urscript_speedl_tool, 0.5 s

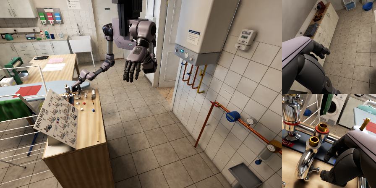R -639 786 1130, 4 95 -31, -96 -5 -28, 9, tips 15 29 124, 22 64 125, 5 43 74, -11 39 65, -27 38 59. L -33 301 618, 0 100 0, 51 0 86, 96, tips 15 12 123, 26 -105 124, 5 -106 125, -16 -106 122, -40 -102 103. Base. Camera 831, 1 57 82, 100 -3 0

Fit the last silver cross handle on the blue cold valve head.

speedl(in_tool([0.014, -0.003, 0.045, 0.00, 0.00, 0.00]), a=5) # right
rq_move(235) # right
set_thumb([0.000, -0.003, 0.001]) # right
set_index([0.000, 0.001, 0.003]) # right
set_middle([0.000, -0.001, 0.004]) # right
set_ring([0.000, 0.001, 0.004]) # right
set_little([0.000, -0.002, 0.003]) # right
speedl(in_tool([0.000, 0.000, 0.000, 0.00, 0.00, 0.00]), a=5) # left
rq_move(0) # left
set_thumb([0.000, 0.000, 0.000]) # left
set_index([0.000, 0.000, 0.000]) # left
set_middle([0.000, 0.000, 0.000]) # left
set_ring([0.000, 0.000, 0.000]) # left
set_little([0.000, 0.000, 0.000]) # left
set_base([0.000, 0.000, 0.000])
